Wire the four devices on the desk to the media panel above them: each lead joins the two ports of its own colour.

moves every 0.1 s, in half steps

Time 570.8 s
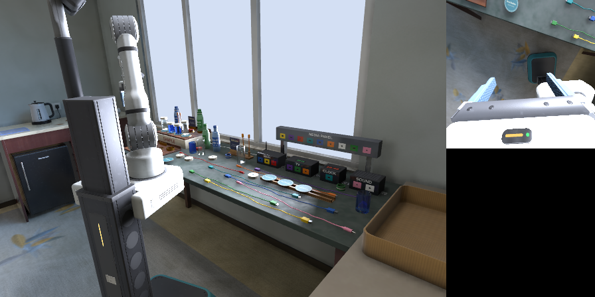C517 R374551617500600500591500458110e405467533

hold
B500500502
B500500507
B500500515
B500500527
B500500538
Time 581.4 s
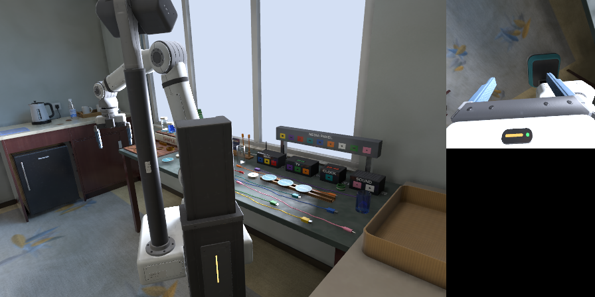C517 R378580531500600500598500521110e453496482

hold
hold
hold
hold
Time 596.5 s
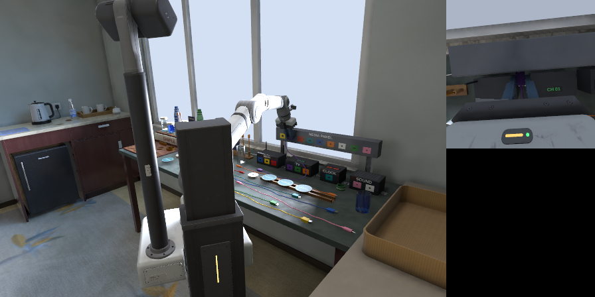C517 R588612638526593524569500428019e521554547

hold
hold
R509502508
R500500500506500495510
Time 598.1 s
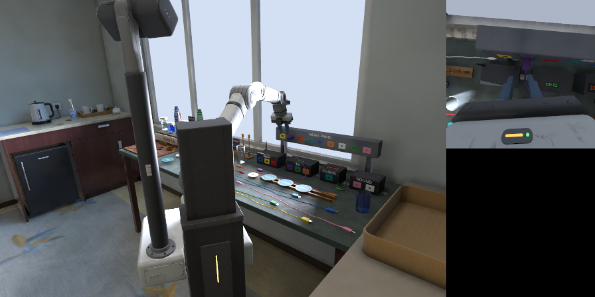C517 R579604633522592532583500444029e515537539

R441504480500460500500
R441508480498460501500
R443516479498462501500
R447524481498462501500
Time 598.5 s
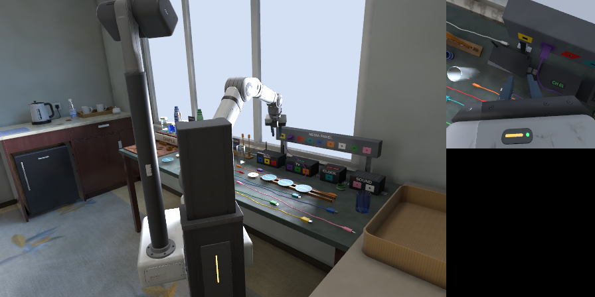C517 R567606629512592537595500469029e511528534

R454534483500462500500
R458542485500460500500
R460546485500460500500
R462548487498462501500
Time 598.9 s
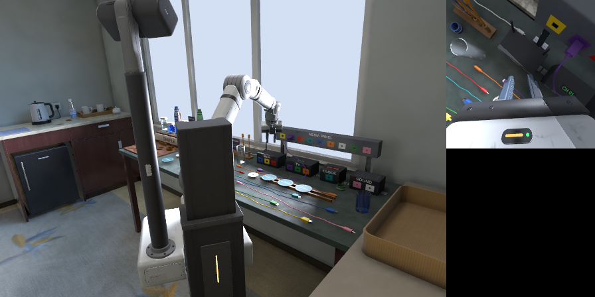C517 R558615626502592538600500496029e509526532

R463550486498462501500
R463550486498462501500
R464550487500460500500
R464550487500460500500
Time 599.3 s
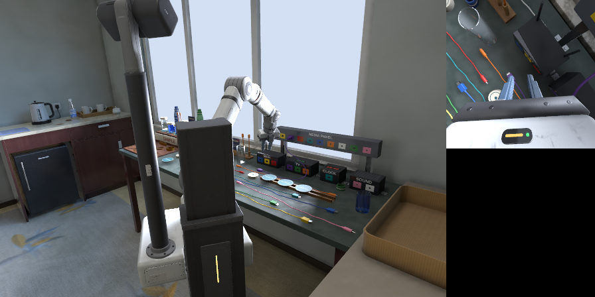C517 R551625624491592537597500523029e510527533

R470554488499462498500
R474554490499464498500
R479550493500466500500
R485546494500470500500
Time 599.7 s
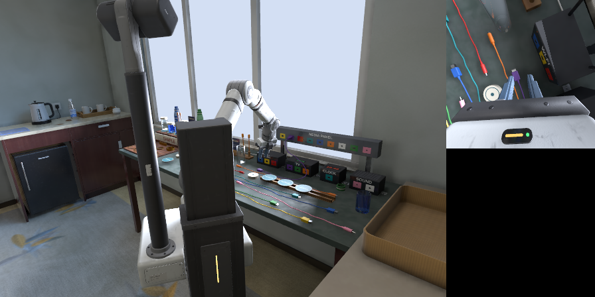C517 R546636622483593533589500546029e512531536

R488540494500476500500
R489532496500480500500
R493518498
hold
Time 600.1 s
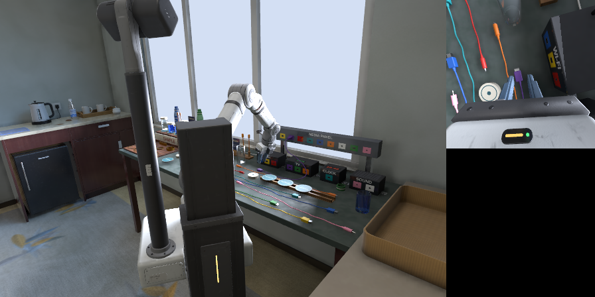C517 R544641621479593531583500556029e514535538

hold
R500500500
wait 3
R496520498500492500500
R490540497500484500500
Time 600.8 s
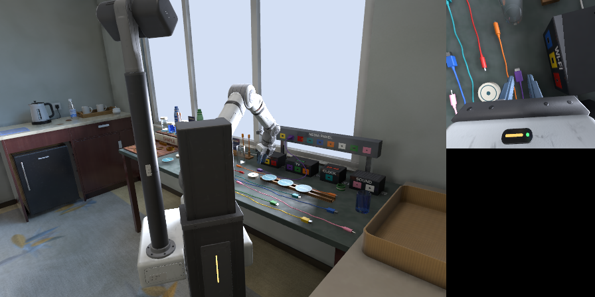C517 R544644621478593531581500559029e514536539

R490552497498484501500
R493546498500490500500
R496538498
R497528500500498500500
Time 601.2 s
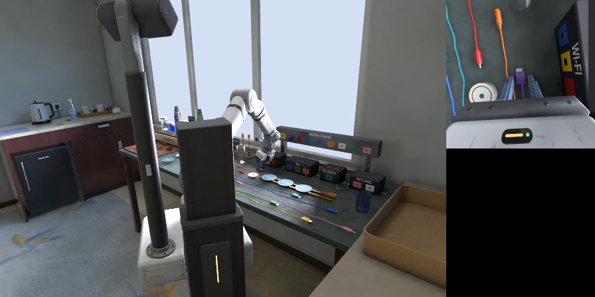C517 R542652621476593529577500564029e516541542

R500514500
R500504500
hold
R500500500500500500481
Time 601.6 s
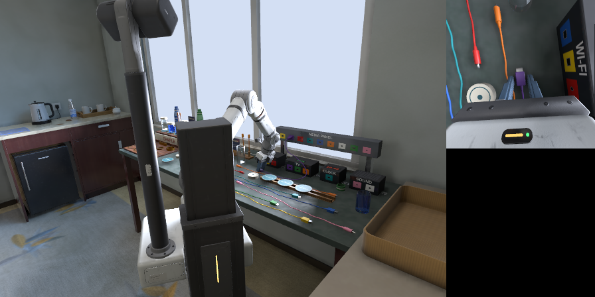C517 R542654621476593529577500564029e516542543

hold
hold
hold
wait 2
R503472498500506500500
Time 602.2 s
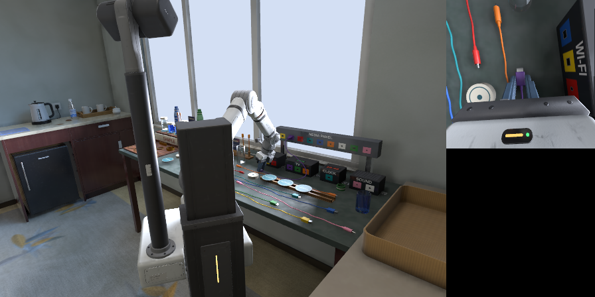C517 R542654621476593529577500564019e516542543

R506440495500512500500
R514408492500524500500
R519398488500532500500
R524390486500538500500
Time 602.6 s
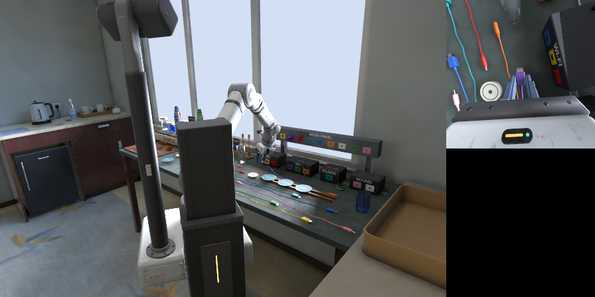C517 R545638619480593532585500552019e513532536

R526386485500540500500
R526386485500542500500
R524388486500542500500
R524388486500540500500
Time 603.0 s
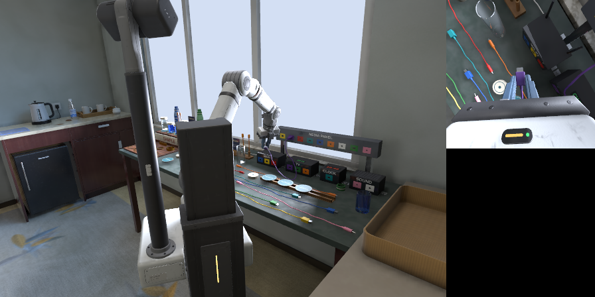C517 R550615616491593536597500525019e507520526

R524390486500540500500
R526398485498540501500
R528416483500540500500
R532478482500540500500
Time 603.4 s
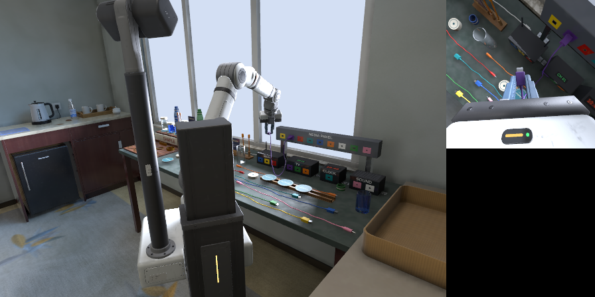C517 R555595613501593537600500497019e503513519

R534546478500542500500
R535596480498542501500
R537606479500540500500
R535608477500540500500
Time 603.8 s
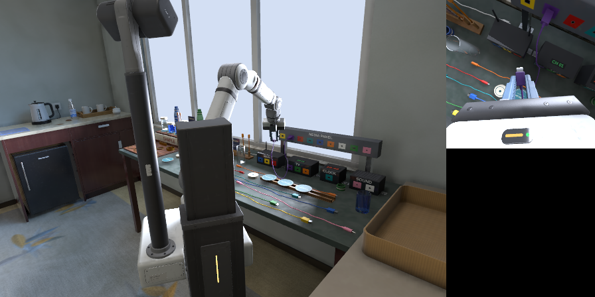C517 R562609609511593535595500469019e505515520

R534608476500540500500
R532608480499540498500
R532606480499540498500
R529598482500538500500
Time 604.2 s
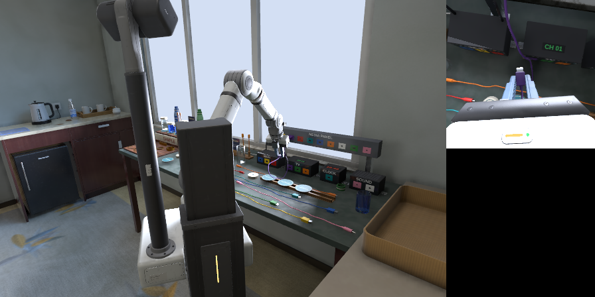C517 R569631604521593530583500444019e511522526

R525586483502532499500
R517570486502526499500
R511554491500520500500
R505530496
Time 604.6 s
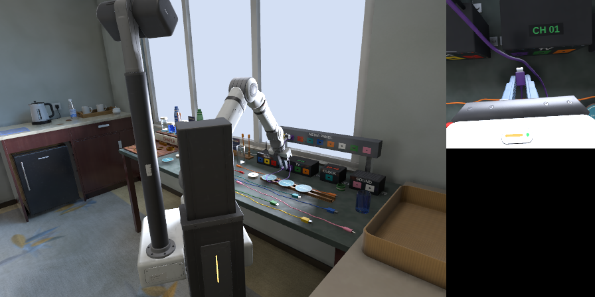C517 R573646602527593526570500429019e515529532

hold
R500500500
R500500500
hold
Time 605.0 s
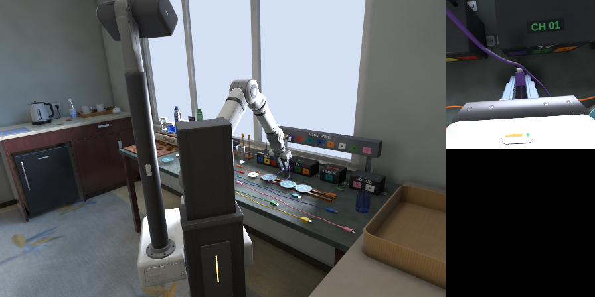C517 R573648602527593526569500428019e516530532

hold
hold
hold
R506500508
R514502514
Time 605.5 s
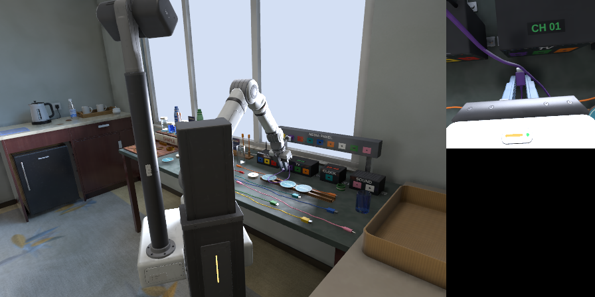C517 R574648602527593526569500428019e516530532

R520504520
R520500520
R516498518
R514500514
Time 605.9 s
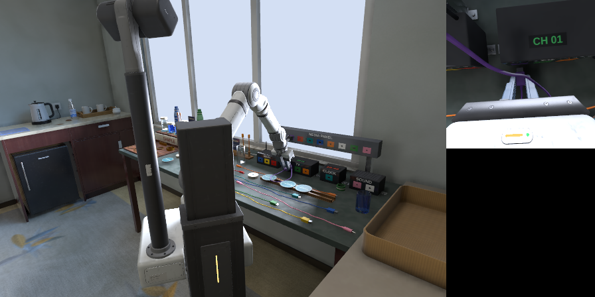C517 R577648606527593526569500428019e518534534

R516500513
R514500512
R513500513502500499500
R517500515
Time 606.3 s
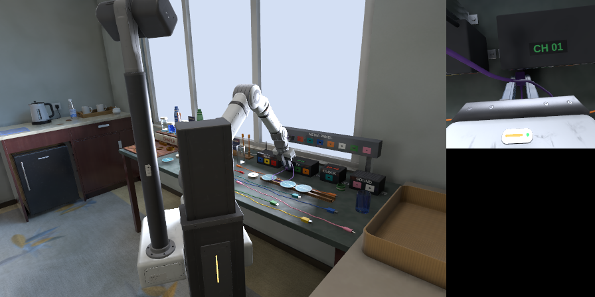C517 R579648608527593525569500428019e519536536

R519500518503500498500
R520500520
R517500515505500496500
hold
hold
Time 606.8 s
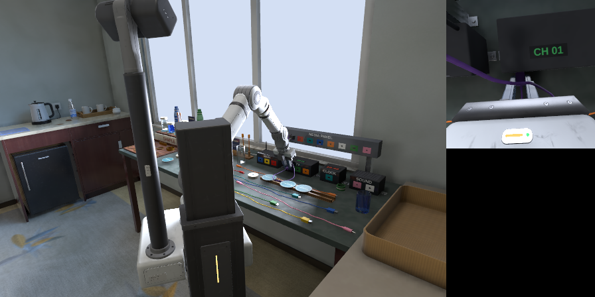C517 R580648609526593525569500428019e520537536

R508500507
R499498498503500495510
R498498497
hold
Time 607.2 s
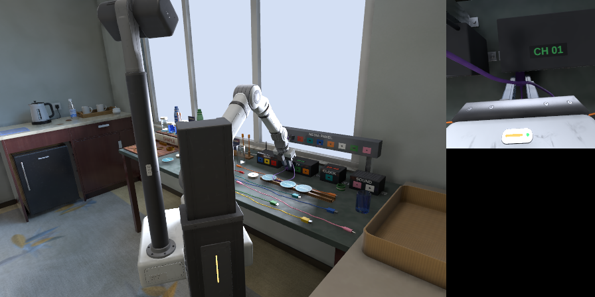C517 R580648609528592526569500428020e519536536

hold
R499496498
R495476494500502500500
R490448487500506500500
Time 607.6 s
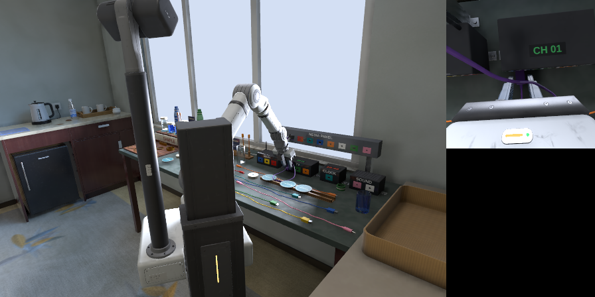C517 R580646608528592526569500427029e518534535

R492416481500516500500
R499402476500526500493
R508414455500534500500
R512440432500536500500
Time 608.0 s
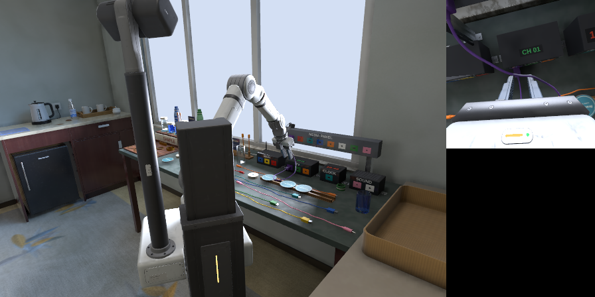C517 R579629603532592522556500417026e512524528

R518474407500538500500
R521496391498536501500
R522510386498536501500
R521512384498536501500
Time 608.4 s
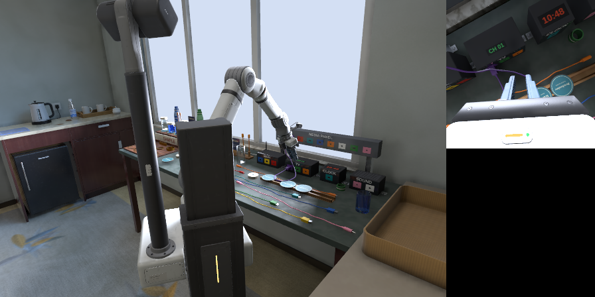C517 R583626582536592513534500406022e511517519

R521510384500536500500
R521510384500536500500
R522510383500536500500
R522510386498536501500
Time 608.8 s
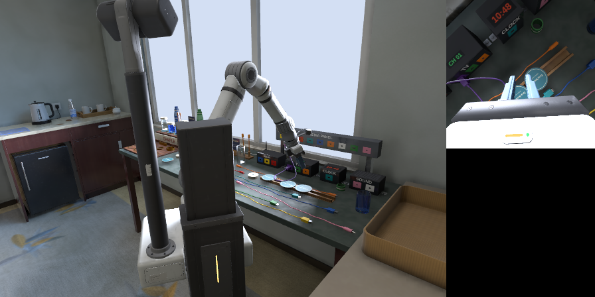C517 R587628558538592504509500400022e512513510

R522510386498534501500
R522510386500534500500
R521510384500536500500
R521510384498536501500
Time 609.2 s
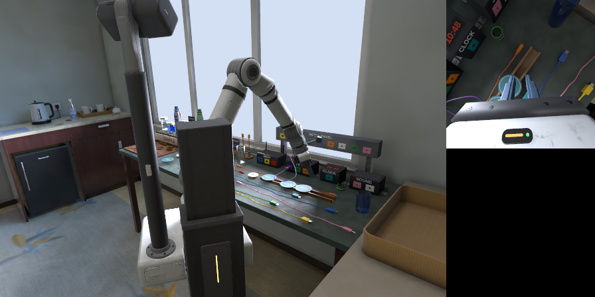C517 R591631535538592495484501401022e514511502

R522510386498536501500
R521510384499536498500
R521510384499536498500
R520510387498534501500
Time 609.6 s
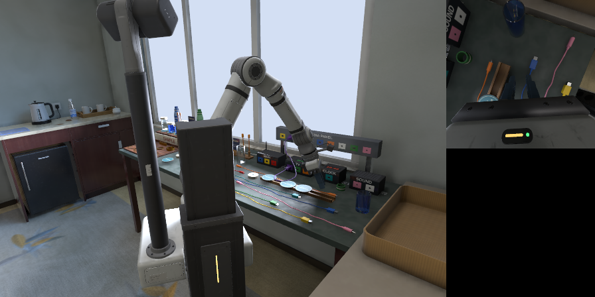C517 R595633512535592485460500408022e517510494

R522510386498536501500
R521512384500536500500
R519510386500534500500
R520510390500534500500
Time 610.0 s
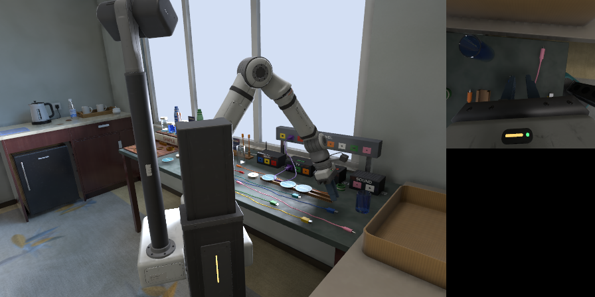C517 R599635488530593477439500421022e522511486

R519512401500532500500
R516518414499528498500
R512524434497522500500
R508526455498516501500
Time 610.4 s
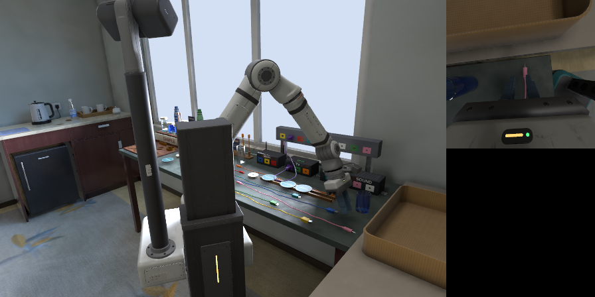C517 R602639470525593472424500434022e527513479

R504518476
hold
R500500500
hold
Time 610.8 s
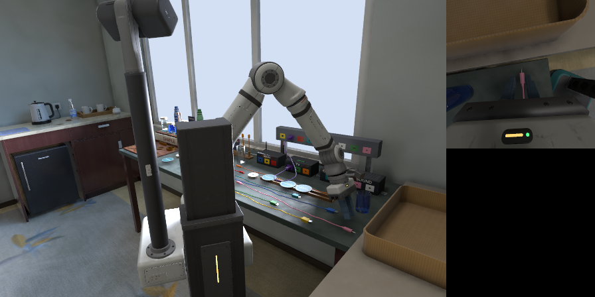C517 R602641467523593471422500437022e530515478

hold
hold
hold
R497520500
R496540501
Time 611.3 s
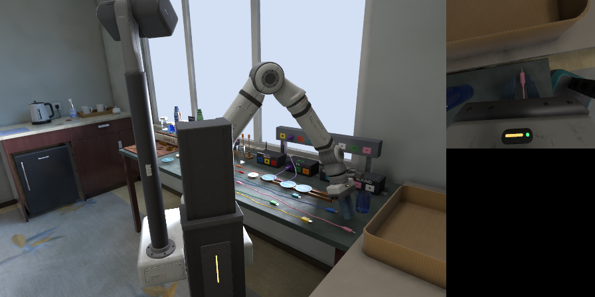C517 R602642467523593471422500437022e530515478

R496552501
R497546500
R497538500
R498528501
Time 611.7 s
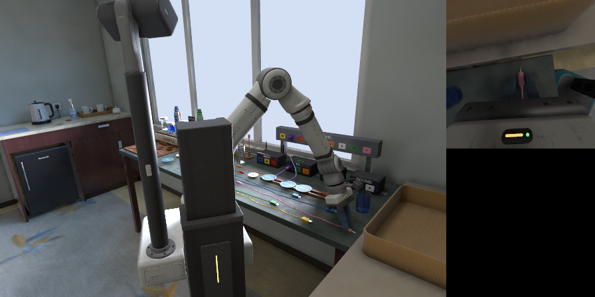C517 R601652467523593471422499437022e536520479

R498514501
R500504500
hold
R500500500500500500478
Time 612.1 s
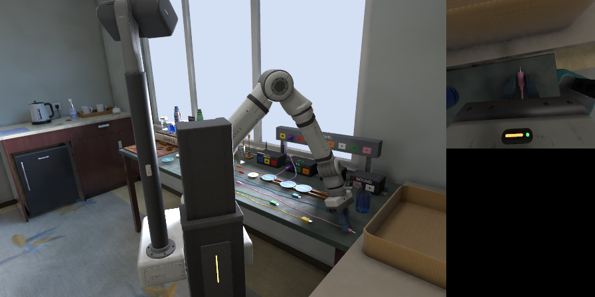C517 R601653467523593471422500437022e537521479

hold
hold
hold
hold
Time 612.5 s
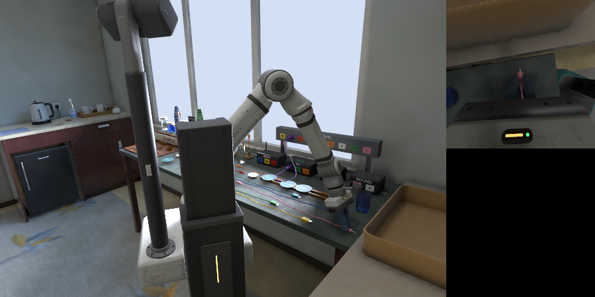C517 R601653467523593471422500437011e537521479

hold
R502472503500496500500
R503442508500488500500
R507414515500476500500
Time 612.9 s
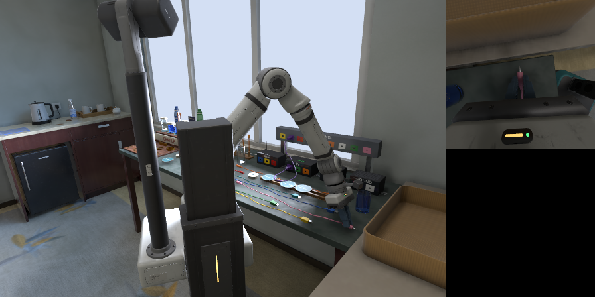C517 R602648468524593472425500434011e534518479

R509404518500466500500
R513398523500462500500
R511396524500460500500
R515400529500458500500
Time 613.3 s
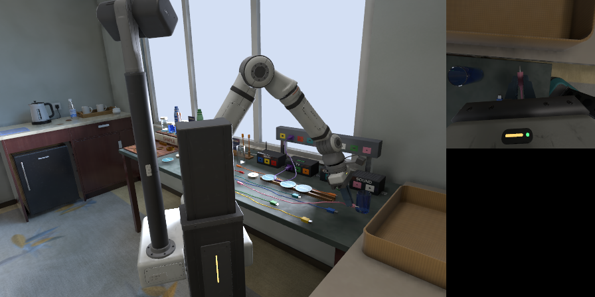C517 R604628472531593479443500418011e520509477

R518410536500458500500
R530440558500458500500
R539472579500460500500
R546494594500460500500
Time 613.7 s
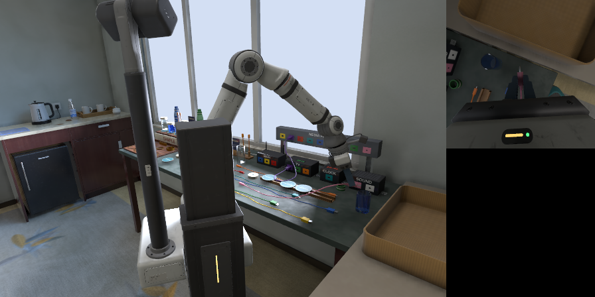C517 R609615483535593488469500405011e515506479

R548498597500458500500
R547498598500458500500
R548500597500458500500
R547502598502458499500
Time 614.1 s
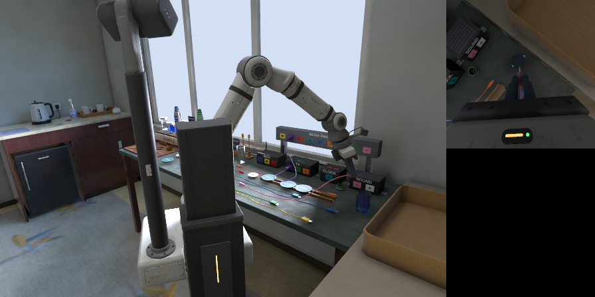C517 R619615503537593498498499400011e522510485

R547502598502458499500
R546504594502460499500
R543512591500460500500
R535538574500460500500
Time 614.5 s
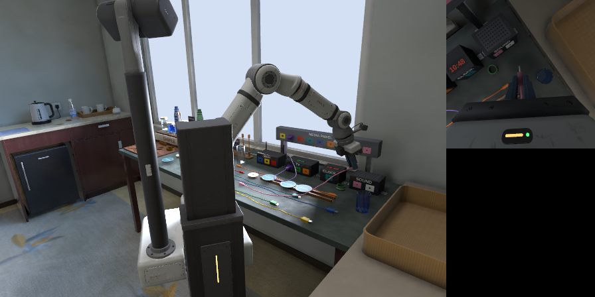C517 R629616522536593509526500403011e530517491

R526568556500458500500
R519590541502458499500
R517596535502460499500
R515590529500464500500
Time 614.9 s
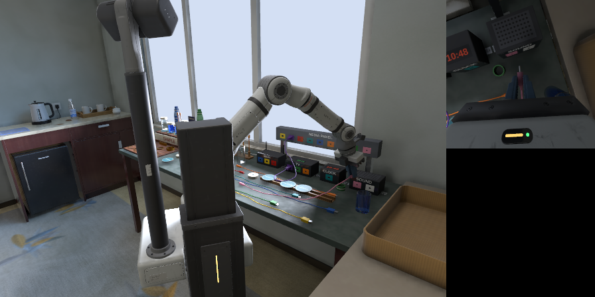C517 R634632532532593520553500415011e540528496

R511580524500468500500
R507566515500474500500
R502552509500480500500
R502530503
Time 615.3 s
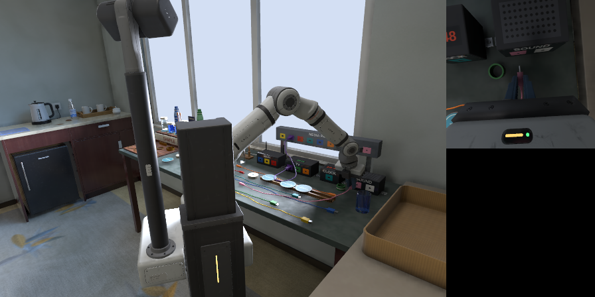C517 R635646536527593525568500426011e548538497

hold
R500500500
hold
hold
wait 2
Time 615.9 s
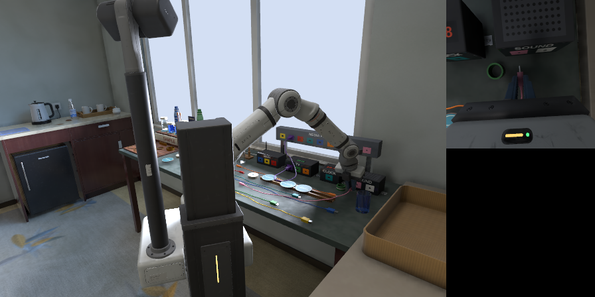C517 R636648536527593525569500427011e548539498

R511500507
R520500515
R523500520500498500500
R520500520
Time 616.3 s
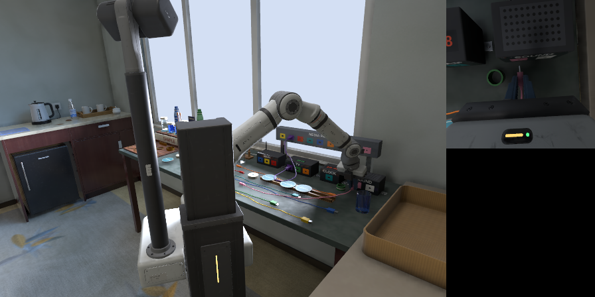C517 R639648539527593525569500428011e550541499

R519498518
R515500516
R514500514
R514500514
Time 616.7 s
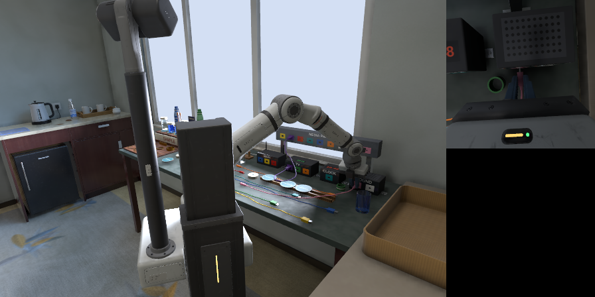C517 R642648541526593525569500428011e551545500

R515500516502500499500
R514500514
R516500518503500495500
R516500518
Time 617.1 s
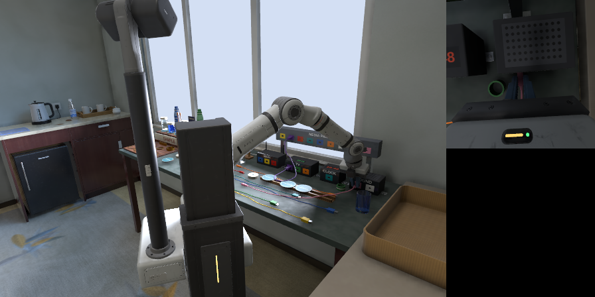C517 R643648543526593525569500428011e552547501

R516500518
hold
hold
hold
R508500507
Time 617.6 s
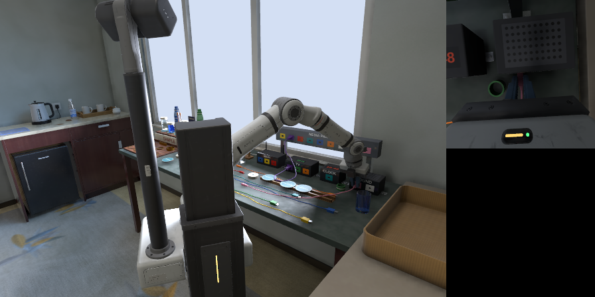C517 R644648543526593525569500428011e553547502

R499500498505500493510
R498500497
hold
hold
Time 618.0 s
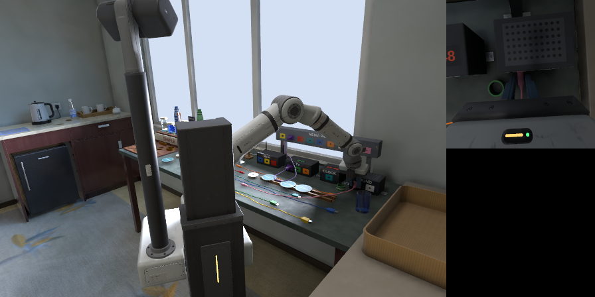C517 R643648543528592527569500428021e552545501

R499494498
R491474495500498500500
R479452493500494500500
R457442501502482499500
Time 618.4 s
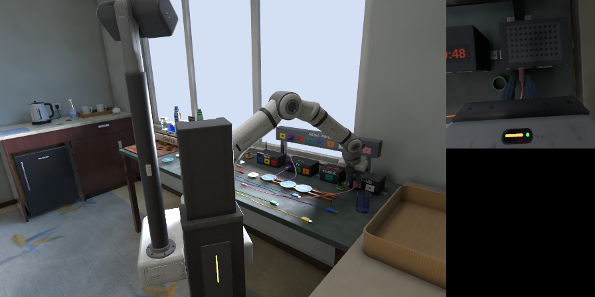C517 R641641542528592528571499430021e549541500

R435450511502470499500
R412468521502464499500
R401484527503462500500
R395496529504460499500
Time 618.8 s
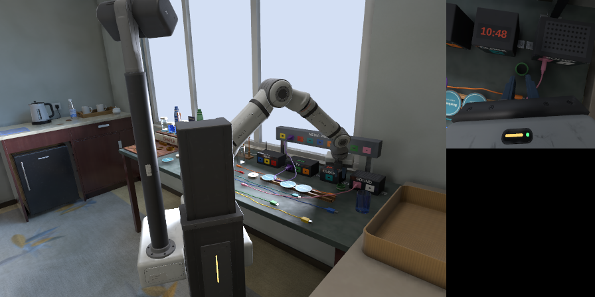C517 R623636546521591535586500450021e541530498

R395498529504460499500
R393496529504460499500
R393496529503460500500
R394496527503460500500
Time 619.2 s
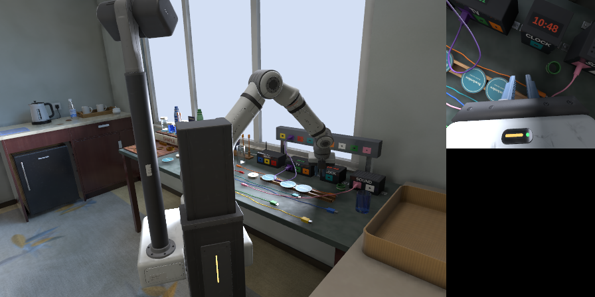C517 R601635552511590542597500476021e532522499

R394496527503460500500
R394496527503460500500
R394496527503460500500
R395496529504460502500
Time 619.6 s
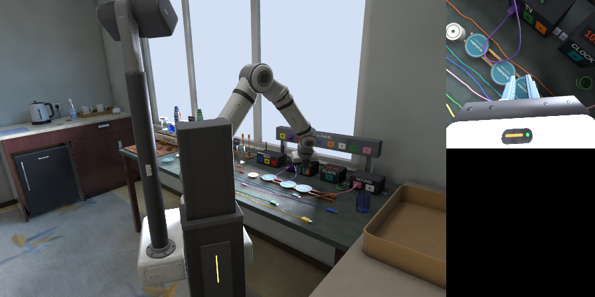C517 R580634558499589546600500503021e524516500

R395496529504460502500
R394496527504460502500
R394496527504460502500
R394496527504462502500
